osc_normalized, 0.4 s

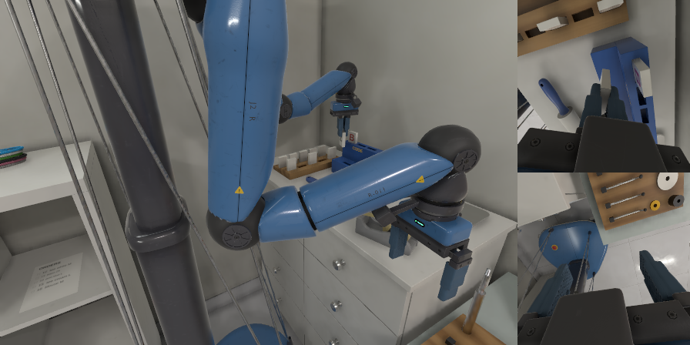R 305 -290 132, 0 0 -100, 0 -100 0, 94. L 582 327 177, 0 1 -100, 94 -34 0, 11. Base. Camera -62 -545 512, 28 86 -42, 94 -34 -7

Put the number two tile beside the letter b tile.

[0.000, 0.000, 0.000, 0.000, 0.000, 0.000, -1.00, 0.135, -0.210, 0.127, -0.003, -0.005, 0.626, 1.00, 0.000, 0.000, 0.000]
